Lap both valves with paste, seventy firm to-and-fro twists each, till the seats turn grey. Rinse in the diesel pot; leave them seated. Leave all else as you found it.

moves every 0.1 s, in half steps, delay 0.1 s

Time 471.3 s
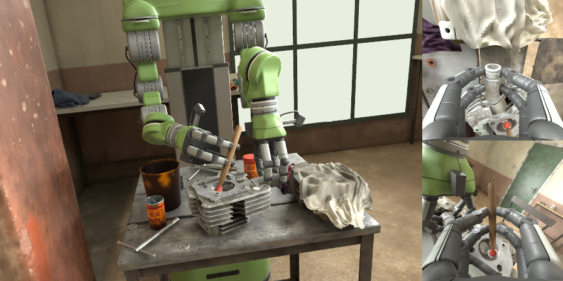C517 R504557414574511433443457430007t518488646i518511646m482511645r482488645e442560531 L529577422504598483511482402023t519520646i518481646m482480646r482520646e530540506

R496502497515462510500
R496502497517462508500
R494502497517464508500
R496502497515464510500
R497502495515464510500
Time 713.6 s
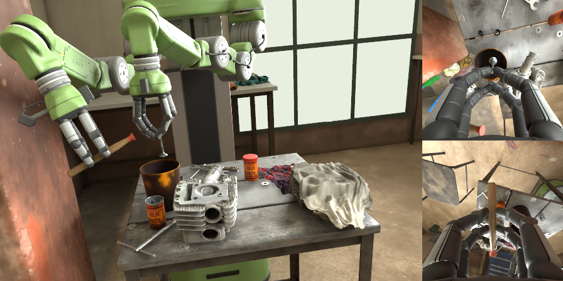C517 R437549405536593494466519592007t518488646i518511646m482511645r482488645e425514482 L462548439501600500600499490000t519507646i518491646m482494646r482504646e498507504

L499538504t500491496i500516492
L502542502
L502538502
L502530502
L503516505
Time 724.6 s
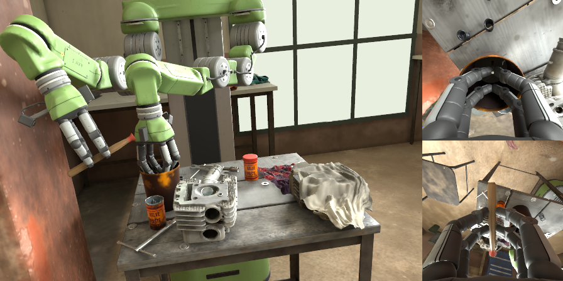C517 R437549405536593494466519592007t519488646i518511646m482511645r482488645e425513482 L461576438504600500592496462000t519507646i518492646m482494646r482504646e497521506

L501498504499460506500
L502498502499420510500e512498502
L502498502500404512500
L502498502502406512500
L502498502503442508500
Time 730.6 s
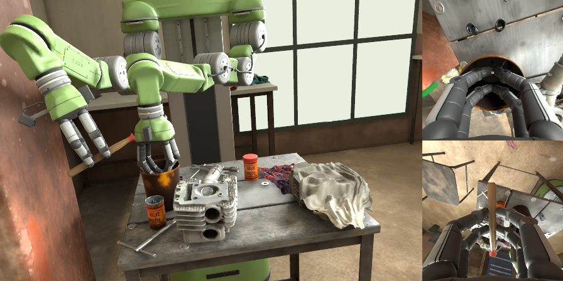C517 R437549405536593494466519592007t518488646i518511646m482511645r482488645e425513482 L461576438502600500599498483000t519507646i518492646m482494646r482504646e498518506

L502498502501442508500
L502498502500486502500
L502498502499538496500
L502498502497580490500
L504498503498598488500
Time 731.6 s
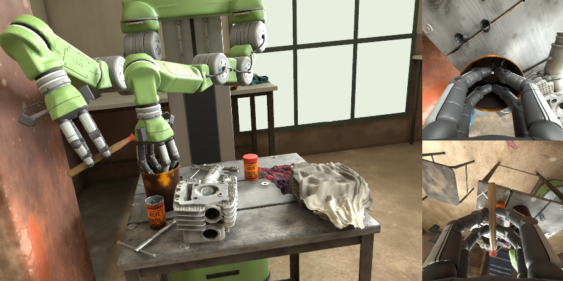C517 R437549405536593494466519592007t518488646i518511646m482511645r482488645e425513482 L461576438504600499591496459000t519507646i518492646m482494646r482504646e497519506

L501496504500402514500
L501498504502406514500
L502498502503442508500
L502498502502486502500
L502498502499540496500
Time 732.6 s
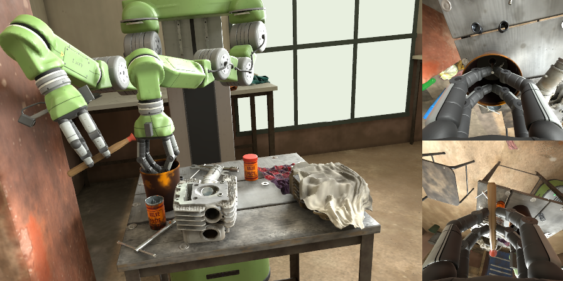C517 R437549405536593494466519592007t518488646i518511646m482511645r482488645e425513482 L461572438500600500600500490000t519507646i518492646m482494646r482504646e499515506

L501452504
L502454502
L502462502
L503474505
L501486504
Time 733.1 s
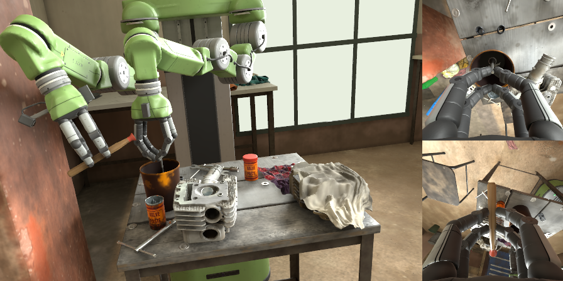C517 R437549405536593494466519592007t518488646i518511646m482511645r482488645e425513482 L461562438500600499599500490000t519507646i518492646m482494646r482504646e498508506

hold
hold
hold
L504484503e499496496
L504470503e499494494
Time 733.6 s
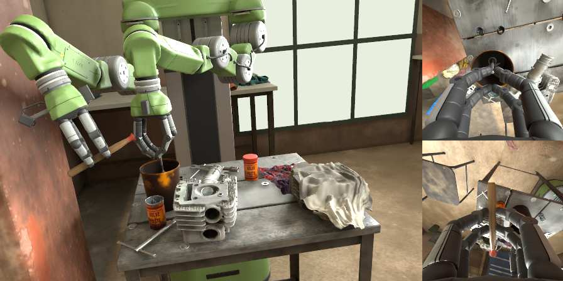C517 R437549405536593494466519592007t518488646i518511646m482511645r482488645e425513482 L461560439500600500600500490000t519507646i518492646m482494646r482504646e498507506

L502458502e497490492
Re501498496 L501452504e497486492
L504452503e497482492
Re500496498 L510460501e501490492
L529468498497498506500
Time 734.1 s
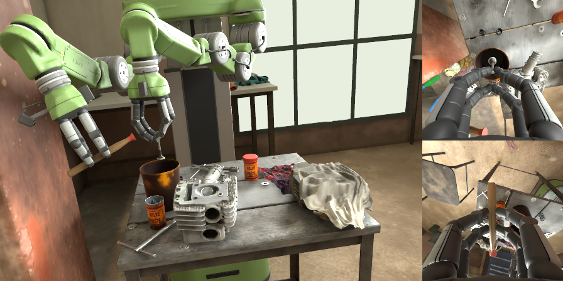C517 R437549405536593494466519592007t518488646i518511646m482511645r482488645e425513482 L461549438500600499600500490000t519507646i518492646m482494646r482504646e498504505

R503498505 L547474492496498514500
R511498506500500498500 L560480490494498517500
R517498506499500496500 L562482488493496519500
R523500507497502495500 L560480488493494523500
R529500508497502494500 L560478490491496525500
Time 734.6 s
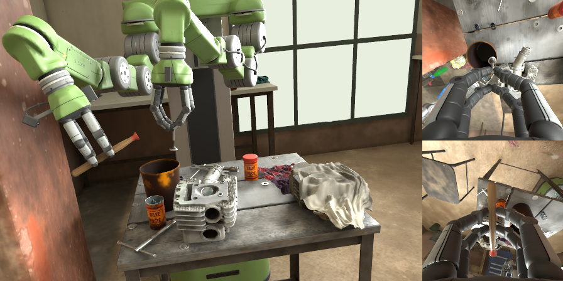C517 R439549405538592493467520592007t518488646i518511646m482511645r482488645e426514483 L474543435486599494599513493000t519507646i518492646m482494646r482504646e508507507

R535502511497500492500 L558478490488496527500
R539502511497500492500 L558478490488494529500
R545502512495502491500 L558476490490494531500
R547500510495502489500 L554474491489494533500
R547502510495502489500 L552474491487494533500
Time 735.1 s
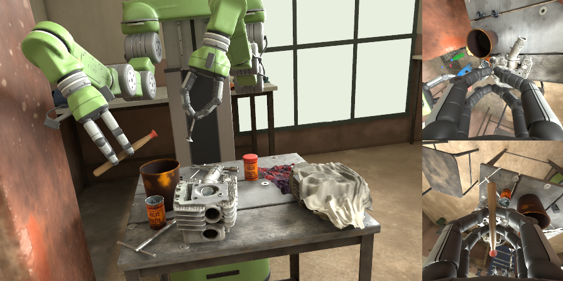C517 R450550407545589489470526592007t518488646i518511646m482511645r482488645e429520486 L489536431461590482592539495000t519507646i518492646m482494646r482504646e523514511

R549502513495502489500 L550476491488494531500
R549502513495502489500 L547478492488494531500
R549502511496502487500 L545478494488494531500
R549504511498502488500 L543478494490496529500
R547502512497502490500 L539478493490496527500
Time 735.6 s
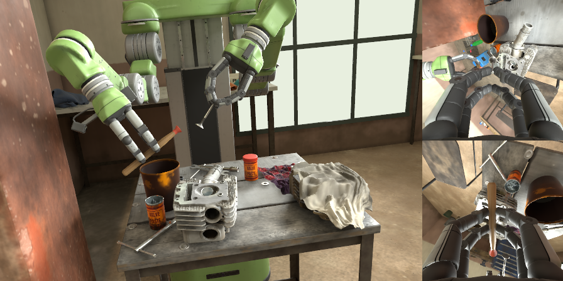C517 R462551409553584485475532591007t518488646i518511646m482511645r482488645e433527490 L500530429440574470579561494000t519507646i518492646m482494646r482504646e536521515

R541500512497502492500 L535482495491496525500
R537496511497500494500 L533484494491496521500
R529490512 L529486496494496517500
R522486513 L525488497494496515500
R519486511 L514494498
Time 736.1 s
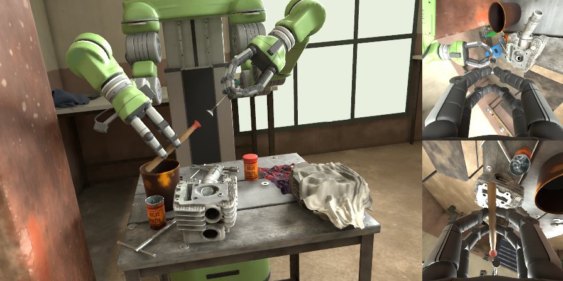C517 R473550412558580483478536591007t518488646i518511646m482511645r482488645e436531494 L510525426426556462563577491000t519507646i518492646m482494646r482504646e543526517

R513488508 L506498501
R505494507
R501498504
hold
hold
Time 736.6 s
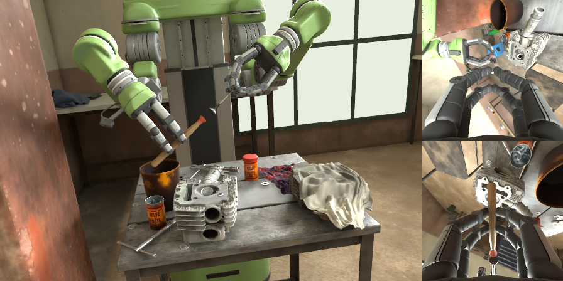C517 R476548414558580483478536591007t518488646i518511646m482511645r482488645e438531494 L511524426425554461562578490000t519507646i518492646m482494646r482504646e545527517

hold
hold
R498498502 L498500502
hold
L497498504
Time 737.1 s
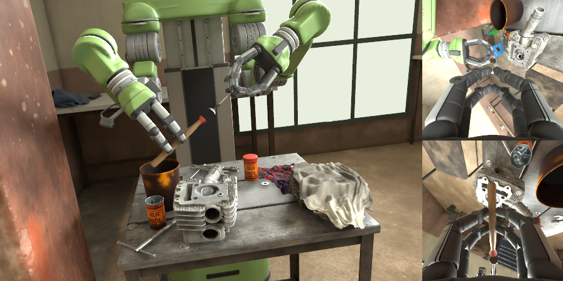C517 R476548413558580483478536591007t518488646i518511646m482511645r482488645e438531494 L511525426425554461562578490000t519507646i518492646m482494646r482504646e545527517

hold
hold
R513494512501502496500
R524490519503502494500
R522490515
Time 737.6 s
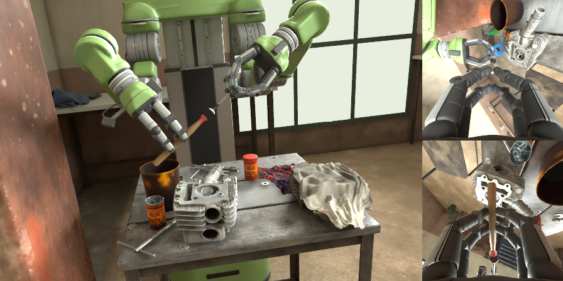C517 R477548415559579483479535591007t518488646i518511646m482511645r482488645e438531495 L511525426425554461562578490000t519507646i518492646m482494646r482504646e545527518

R515490510
R509492507
R507492505
hold
hold
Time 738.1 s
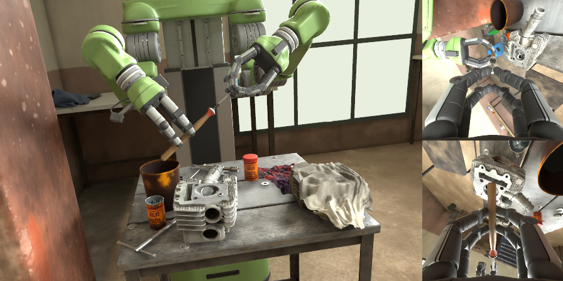C517 R481546417560578484479535591007t518488646i518511646m482511645r482488645e439531496 L511524426425554461562578490000t519507646i518492646m482494646r482504646e545527517

hold
R501496504
R503496505
R503496505
hold
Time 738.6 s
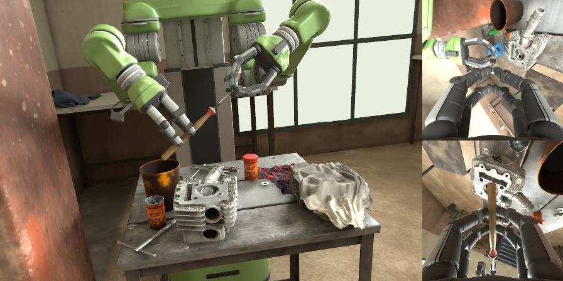C517 R481546417560578484479535591007t518488646i518511646m482511645r482488645e440531496 L511524426425554461562578490000t519507646i518492645m482494646r482504646e545527517

R502496502500500500500
hold
hold
R500498502
R498498502 Lt500492497i500511496m500511495r500489495
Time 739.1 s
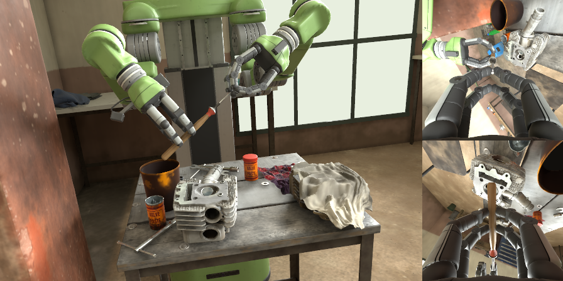C517 R481546417560579484479534592007t518488646i518511646m482511645r482488645e440531496 L511524426425554461562578490000t519507646i518492645m482494646r482504646e545526517

Lt500497499i500504499m500504499r500496499
Lt500501500i500499500m500499500r500501500
Lt500501500m500499500r500501500
Lt500502499i500498499m500498499r500502499
Lt500502500i500498500m500498500
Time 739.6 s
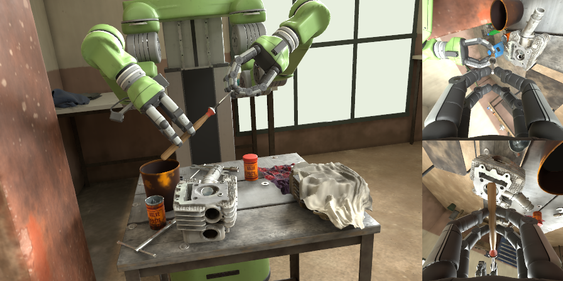C517 R481546417560578484479535592007t518488646i518511646m482511646r482488645e440531496 L511524426425554461562578490003t519509646i518490646m482492646r482506646e545527517

R500500502 Lt500506500i500494500m500494500r500507500
Lt500508501i500492501m500492501r500510501
Li500494501r500510501
Lm500495500
Lm500497500
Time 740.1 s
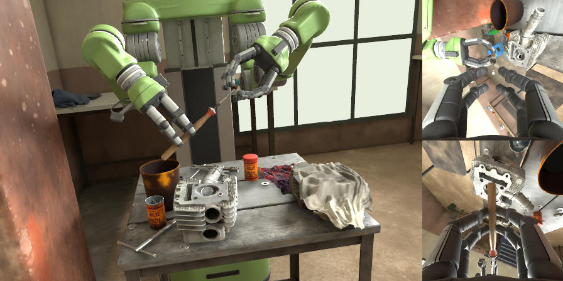C517 R481546417560579484479535592007t518488646i518511646m482511646r482488645e440531496 L511525426425554461562578490019t519517647i518483646m482484647r482516647e545527517

hold
hold
hold
Lt500504501i500495501m500495501r500505501
Lt500526504i500474504m500474504r500526504
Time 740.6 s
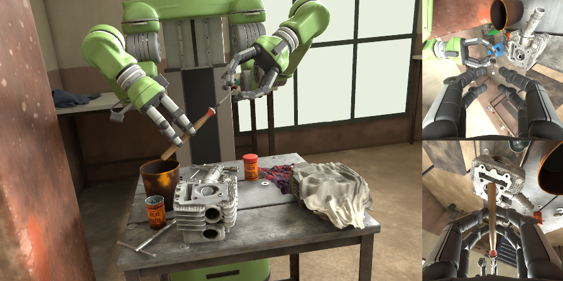C517 R481546417560579484479535592007t518488646i518511646m482511646r482488645e440531496 L511525426425554461562578490020t519518647i518482647m482482646r482518647e545527517

Lt500555498i500443498m500446499r500557498
Lt500567486i500432487m500429486r500568487
Lt500556479i500438477m500438478r500562477
Lt500533481i500462480r500537480
Lt500515489r500518488
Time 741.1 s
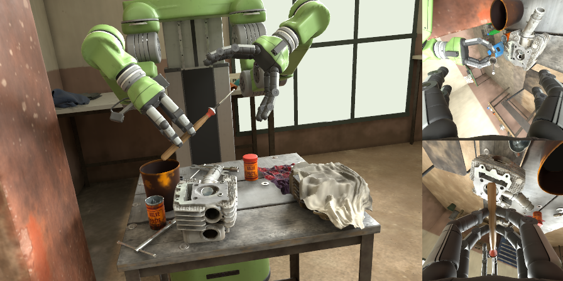C517 R481546417560579484479535592007t518488646i518511646m482511646r482488645e440531496 L511524426425554461562578490126t519591635i518409636m482408636r482592636e545527517

hold
Lt500506494
Lt500502497
hold
R496500501 Lt500495504i500507504m500506504r500493504
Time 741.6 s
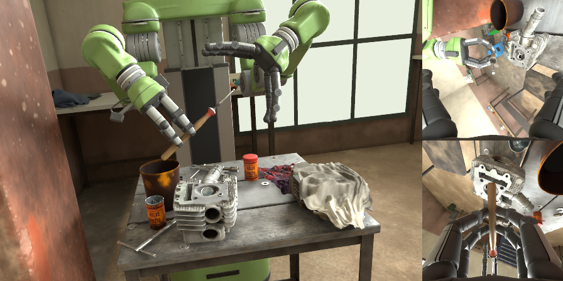C517 R481546417560579484479535592007t518488646i518511646m482511646r482488645e440531496 L511525426425554461562578490126t519601627i518398628m482398629r482602629e545527517

R490504499 Lt500489509i500513508m500512508r500487508
R480504495 L493498491505490505500t500488510i500513509m500513508r500488508
R475500492 L481496473514474514500t500498501i500503502m500503502r500497502
R467488493 L473496458521456523500t500496502i500509504m500508504r500491504
R456474494 L471500450528442528500t499500500i500503502m500502501r500498501
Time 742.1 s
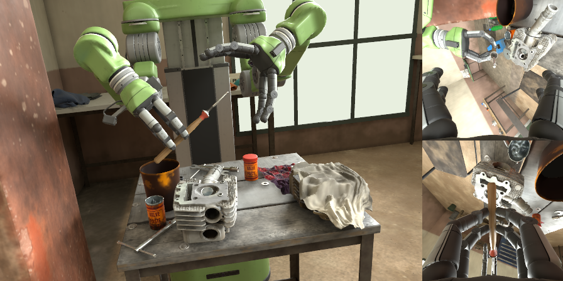C517 R476547415560579484479534592007t518488646i518511646m482511646r482488645e438531495 L508524421427552455556583504126t519592635i518409636m482409636r482591636e543527517

R448458493 L475504446532434531500t500495504i500509505m500509505r500492505
R442442494 L481510449532432533500t500493504i500512506m500512506r500489506
R440434496 L486516454532432533500t500490505i500517507m500517507r500484507
R440432496 L491522460534432533500t500501500i500496499m500498499r500503499
R444434494 L494528469534432533500i500489495m500490496r500510495
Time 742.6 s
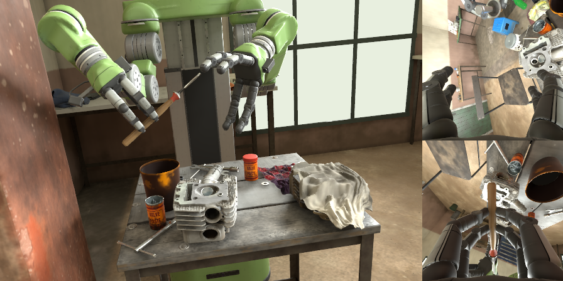C517 R461533413560578484479535592007t518488646i518511646m482511646r482488645e431520492 L503527406447551432513584553126t518582640i518425644m482424643r482575644e536529518

R450442495 L497534479532430533500
R458452498 L499538490532430531500m500494497
R466460499 L498544500534432533500
R480472501 L495548509534432533500
R492486503 L492550517534432531500
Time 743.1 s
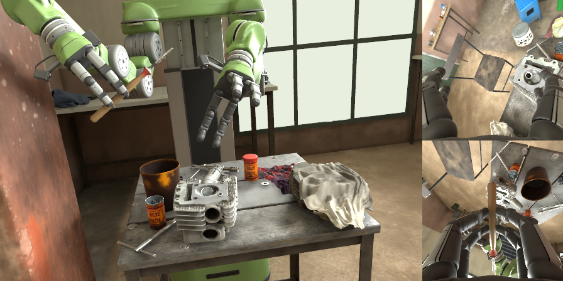C517 R449520411560578484479535592007t518488646i518511646m482511646r482488645e424506489 L503539402476563426450557565126t518588638i518412638m482412638r482587638e528528520

L486550526534432531500
L481552536534434533500e473490494
L474554545534434533500e471498492
L465552552534432533500e469500490
L461544551532436531500e469498488
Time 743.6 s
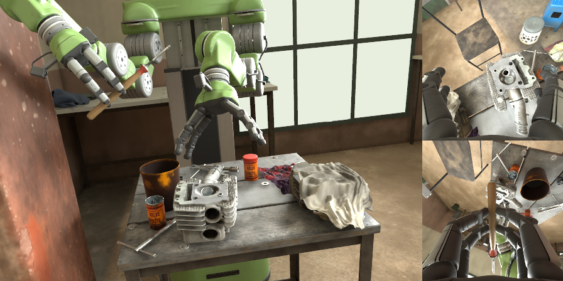C517 R448519411560579484479535592007t518488646i518511646m482511646r482488645e424505489 L499552410496579439409523535126t518588638i518412638m482412638r482588638e521525520

R502498502e501498496 L461536545527448524500e476500485
Re500500498 L473524535520466517500e483496492
L488510516509484509500e493494495
L499500506e499496496
Le499498496
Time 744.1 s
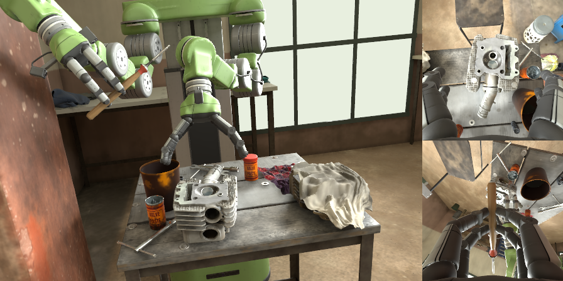C517 R448519411560578484479535592007t518488646i518511646m482511646r482488645e424504489 L491561420501590456400500498126t518588638i518412638m482412638r482588638e515525518

hold
hold
hold
L504498501
hold
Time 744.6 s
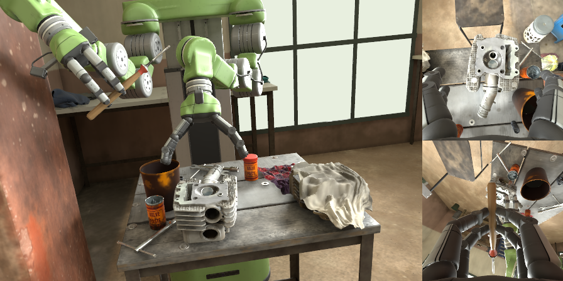C517 R448519411560578484479535592007t518488646i518511646m482511646r482488645e424505489 L491561420501590456400500498126t518588638i518412638m482412638r482588638e516525518

hold
hold
L501520492
L503542480
L503552476
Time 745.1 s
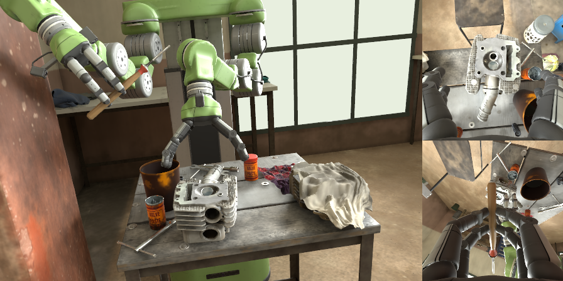C517 R448519411560578484479535592007t518488646i518511646m482511646r482488645e424504489 L491564418501590456400500498126t518588638i518412638m482412638r482588638e516525517

L501548478
L500540482
L502532486
L502528488
L501526490
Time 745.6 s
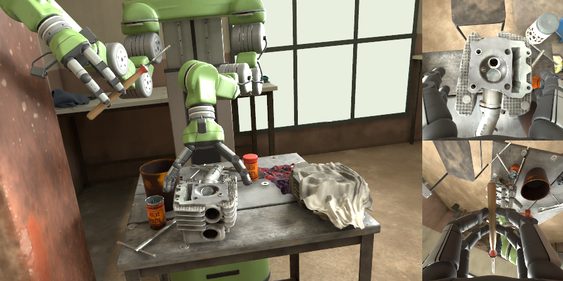C517 R448519411560578484479535592007t518488646i518511646m482511646r482488645e424505489 L491576412501590456400500498126t518588638i518412638m482412638r482588638e515529513

L503516494
L502504498
hold
Lt500496503i500503503m500504503
Lt500490506i500509506m500509506
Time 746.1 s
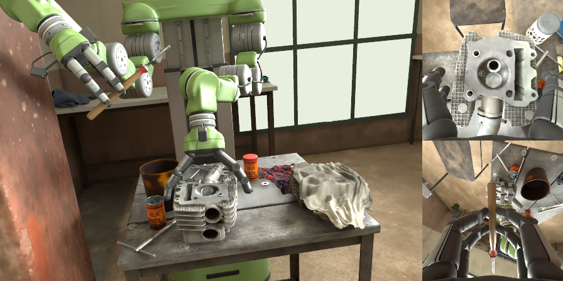C517 R448519411560578484479535592007t518488646i518511646m482511646r482488645e424504489 L491579411501590456400500498126t518588638i518412638m482412638r482588638e515530512

Lt500487508i500513508m500513508
Lt500488506i500515506m500513506
Lt500503498i500514504m500501500
Li500511502
Li500511501
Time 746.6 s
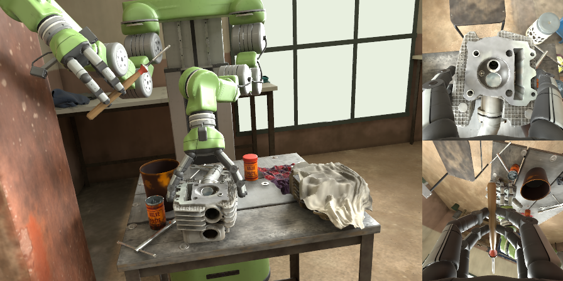C517 R448519411560578484479535592007t518488646i518511646m482511646r482488645e424504489 L491579411501590456400500498126t518581642i518430647m482420643r482588638e515530512

Lt500496502i500507502m500506503r500494503
Lt500483507i500524504m500525508r500477510
Lt500472508i500541502m500542508r500460512
Lt500469508i500549500m500546507r500456511
Li500549499m500541506
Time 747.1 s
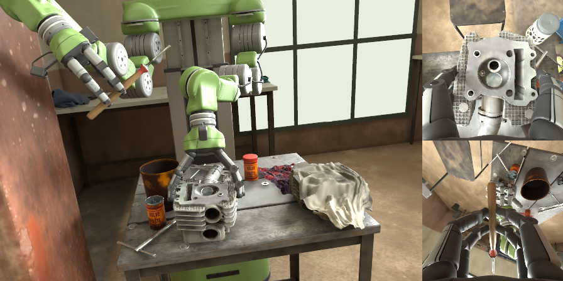C517 R449519411560578484479535592007t518488646i518511646m482511646r482488645e424504489 L491579411501590456400500498126t518579643i518436648m482429645r482581640e515529512

Lt500470507i500550499m500538506r500463509
Li500548499
Li500547500m500537506
L502504502498500498500
Re501498496 L504504503498510498500e504514499
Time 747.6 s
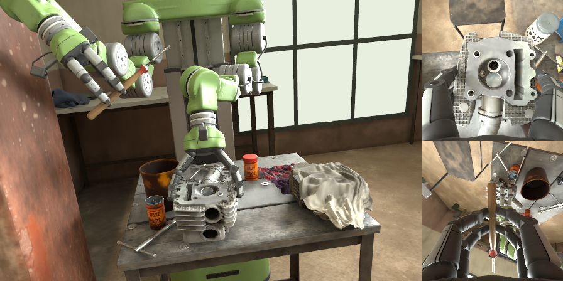C517 R448519411560578484479535592007t518488646i518511646m482511646r482488645e424505489 L491578411500590456400499499126t518579643i518436648m482430645r482579641e515529511

L508504503498518498500
L510504501500522498500t500469507i500549499r500465509
L512504502500524498500i500550499
L514504502498526498500
L514504502498526498500
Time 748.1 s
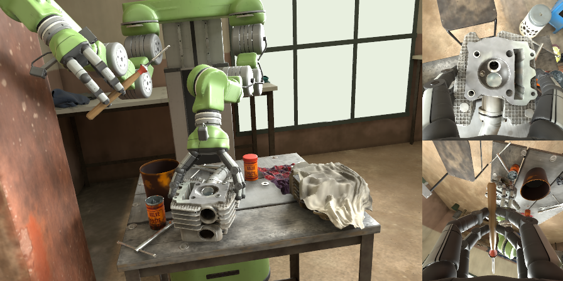C517 R448519411560578484480535592007t518488646i518511646m482511646r482488645e424504489 L492578410493590457401500515126t518580643i518437648m482430646r482579640e517531511

L514504500498526500500t500469507i500547499m500535505
L516504500498526500500
L516504500498526498500t500469508i500549499
L512504500498526498500
L514504500498526500500
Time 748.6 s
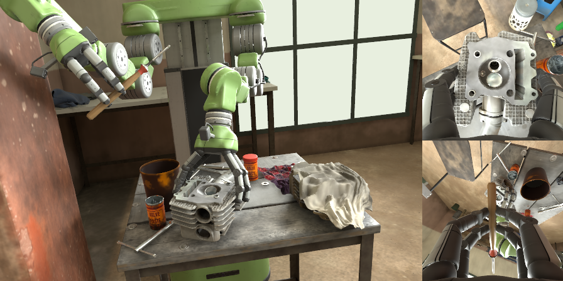C517 R448519411560578484479535592007t518488646i518511646m482511646r482488645e424504489 L494578410484590460407500537126t519580642i518437648m482432646r482580640e521531511

L514504500498526500500i500548499m500533506
L514504500498526500500
L514504500498526500500t500467508i500547499r500464510
L514504500498524500500
L514504500498524500500t500476508i500536502m500524505r500473509
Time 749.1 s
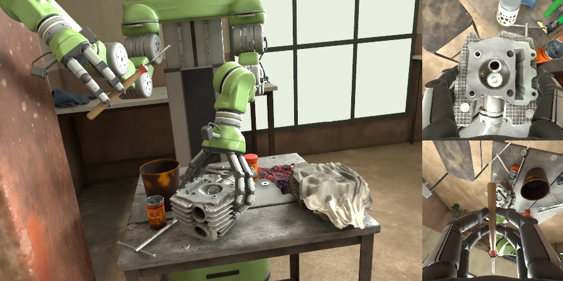C517 R448519411560578484479535592007t518488646i518511646m482511646r482488645e424504489 L496578410476590464416500555126t519581642i518438648m482431646r482580640e524531509

L512504500498516500500t500492503i500512502m500508502r500491504
Lt500501500i500499500m500500501r500500501
Lt500501500m500499500r500499500
Lt500501500i500498500m500499501r500499500
Lt500501500i500498500m500500501r500499500
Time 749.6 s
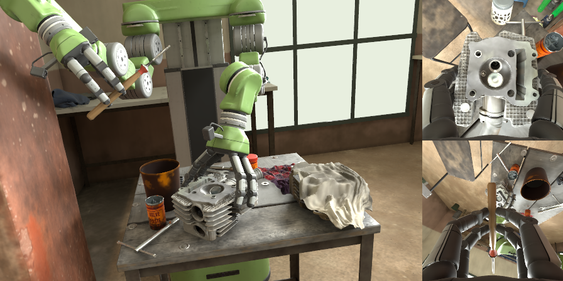C517 R448519411560578484479535592007t518488646i518511646m482511646r482488645e424504489 L497579410472590466422500563126t519584641i518436648m482428645r482586638e525530508

Lt500503498i500492500m500495500r500505499
Lt500506495i500481493m500486493r500515493
Li500481491m500484490r500517490
Lt500501498m500487492r500514490
Lt500498501m500496497r500505496
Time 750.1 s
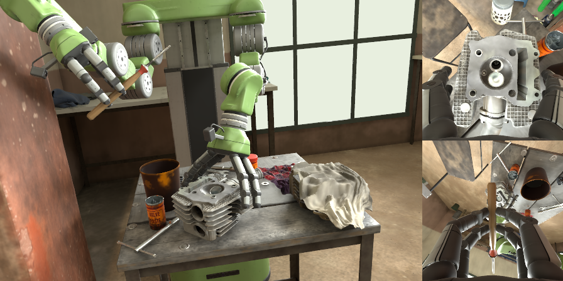C517 R449519411560579484479535592007t518488646i518511646m482511646r482488645e424504489 L497579410472590466422500563126t519590637i518420644m482416641r482599631e526531508

Lt500497502m500501501r500499500
L501494504r500497502
L509472511r500496503
L517448521r500497502
L521436525r500496502
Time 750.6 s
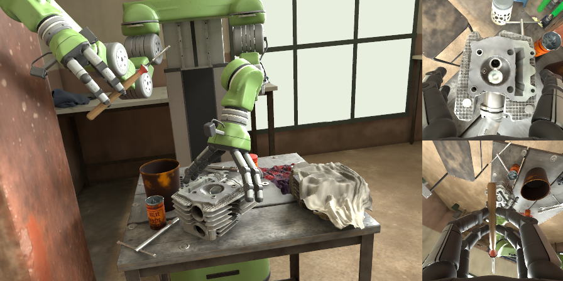C517 R448519411560578484479535592007t518488646i518511646m482511646r482488645e424504489 L498575411472590466423500563126t519587638i518414639m482413639r482600630e526530509

L521442525r500495503
L512462516r500495503
Lr500495503
L502498502r500495503
Lr500495503
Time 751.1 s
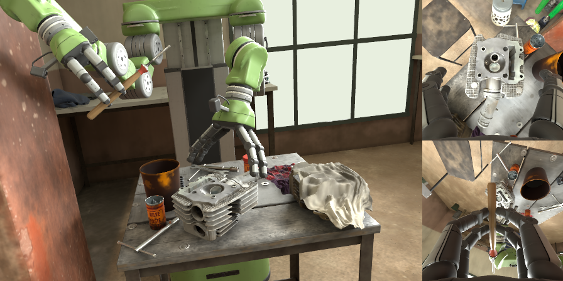C517 R448519411560578484479535592007t518488646i518511646m482511646r482488645e424504489 L501566415472590465423500563126t519587638i518414639m482413639r482593634e528527512

R503498505502504498500 L503498505500502502500t500497502i500503502m500505503r500499501
R513502506511516491500 L509498509496506512500t500492505i500508505m500510506r500494504
R525506508525530483500 L520498515491512521500t500488507i500512507m500513507r500489507
R537508509538540475500 L530500520485516532500t500489506i500512506m500513506r500488508
R545508512547548468500 L533502523481516538500t500491504i500511504m500511503r500489507
